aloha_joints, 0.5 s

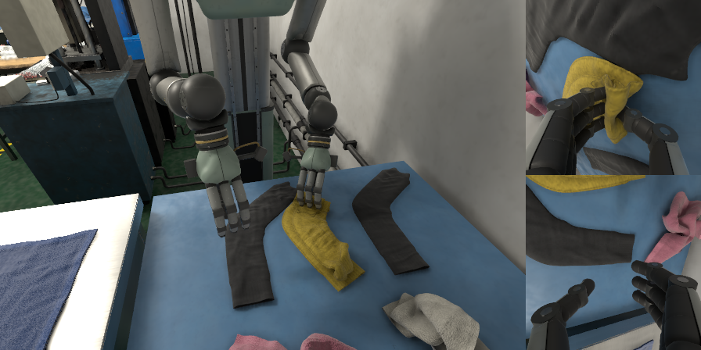R joints 1 2 -14 110 -9 -89 14, 525 -127 981, 37 6 -93, 92 14 37, 50, tips 0 -35 145, 23 32 146, 0 33 147, -23 33 146. L joints -29 -8 -5 110 -9 -50 -32, 404 102 863, 52 -24 -82, -62 55 -55, 8, tips 0 11 142, 23 -14 145, 0 -15 146, -23 -13 145. Torso joints 935. Base. Camera 898 -130 1378, -77 15 -62, 21 98 -2
[-0.500, -0.135, -0.086, 1.921, -0.155, -0.871, -0.563, 0.07, 0.000, 0.011, 0.142, 0.023, -0.014, 0.145, 0.000, -0.015, 0.146, -0.023, -0.013, 0.145, 0.014, 0.034, -0.245, 1.920, -0.154, -1.545, 0.251, 0.39, 0.000, -0.035, 0.145, 0.023, 0.032, 0.146, 0.000, 0.033, 0.147, -0.023, 0.033, 0.146, 0.935, 0.000, 0.000, 0.000]

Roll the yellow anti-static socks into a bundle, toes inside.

[-0.511, -0.133, -0.071, 1.905, -0.190, -0.799, -0.548, 0.00, 0.000, 0.005, 0.140, 0.023, -0.010, 0.145, 0.000, -0.009, 0.144, -0.023, -0.009, 0.144, 0.015, 0.033, -0.245, 1.919, -0.154, -1.545, 0.250, 0.40, 0.000, -0.035, 0.145, 0.023, 0.033, 0.146, 0.000, 0.033, 0.146, -0.023, 0.033, 0.146, 0.935, 0.000, 0.000, 0.000]
